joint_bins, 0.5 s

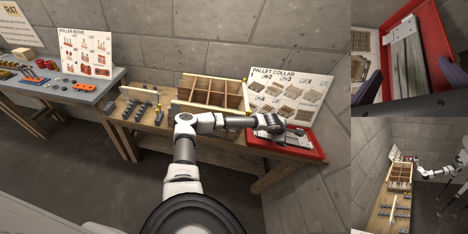R joints -20 74 93 91 120 40 20, 807 -393 832, 38 -66 -65, -88 -4 -47, 100. Torso joints 619. Base. Camera 247 23 1410, 66 20 -73, 29 -96 0

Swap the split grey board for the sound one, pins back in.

124 135 98 170 167 178 42 138 128 128 128 128
